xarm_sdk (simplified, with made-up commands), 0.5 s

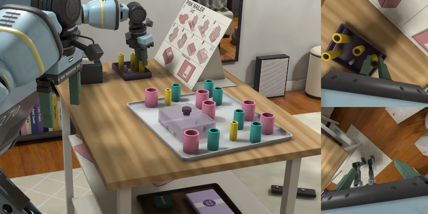R 360 -239 288, 0 0 -100, 0 -100 0, 110. L 199 786 61, 8 16 -98, 88 -47 0, 21. Base. Camera 806 -1110 698, -25 89 -38, 96 28 2
right.set_servo_cartesian([359.8, -239.1, 288.4, -180.0, -0.1, 0.0])
right.set_gripper_position(850)
left.set_servo_cartesian([198.8, 786.3, 61.4, -179.7, -10.2, 61.7])
left.set_gripper_position(164)
base.move(0.0, 0.0, 0.0)

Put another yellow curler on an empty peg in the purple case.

right.set_servo_cartesian([359.9, -239.5, 288.2, -180.0, -0.1, 0.0])
left.set_servo_cartesian([199.0, 786.4, 67.5, -179.7, -10.2, 61.7])
left.set_gripper_position(255)
base.move(0.1, -0.1, 0.0)
